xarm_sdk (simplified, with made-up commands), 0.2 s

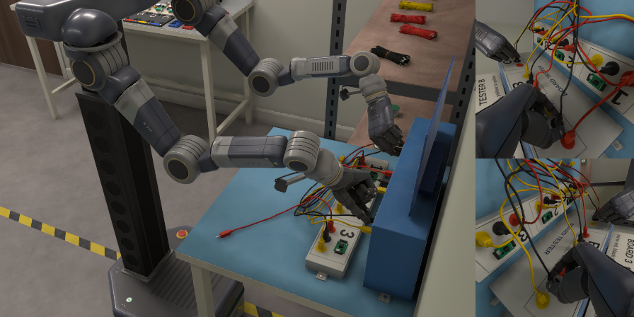R 714 -144 136, 70 -20 -68, 0 96 -29, 0, tips 15 37 124, 16 57 125, 7 44 67, -10 40 59, -21 39 54. L 720 147 138, 69 16 -71, 4 97 25, 8, tips 15 -30 124, 15 -64 126, 6 -43 74, -10 -40 66, -21 -39 60. Base. Camera 850 -964 896, -39 70 -59, 89 45 -5
right.set_servo_cartesian([714.2, -143.7, 135.7, -157.0, 42.3, -163.8])
right.set_gripper_position(0)
right.move_thumb(14.8, 37.2, 123.7)
right.move_index(16.1, 56.7, 125.3)
right.move_middle(6.6, 44.0, 67.4)
right.move_ring(-9.5, 39.7, 59.4)
right.move_little(-21.0, 39.4, 53.8)
left.set_servo_cartesian([719.9, 147.3, 138.0, 160.3, 41.0, 164.4])
left.set_gripper_position(73)
left.move_thumb(15.0, -30.4, 123.9)
left.move_index(15.3, -64.3, 125.8)
left.move_middle(5.9, -43.0, 74.2)
left.move_ring(-9.9, -40.3, 65.8)
left.move_little(-21.1, -39.0, 59.9)
base.move(0.0, 0.0, 0.0)

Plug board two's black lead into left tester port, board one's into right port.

right.set_servo_cartesian([720.8, -146.8, 136.2, -156.9, 42.5, -163.9])
right.move_thumb(20.8, 77.9, 99.9)
right.move_index(25.0, 16.3, 98.2)
right.move_middle(6.6, 44.0, 64.5)
right.move_ring(-9.6, 39.9, 58.0)
right.move_little(-21.0, 40.4, 51.8)
left.set_servo_cartesian([720.0, 147.3, 137.8, 160.3, 40.9, 164.5])
left.set_gripper_position(71)
left.move_thumb(15.5, -30.7, 124.1)
left.move_index(15.1, -64.0, 125.8)
left.move_middle(5.7, -43.2, 74.0)
left.move_ring(-10.0, -39.7, 64.9)
left.move_little(-20.9, -38.8, 59.0)
base.move(-0.1, 0.0, 0.0)
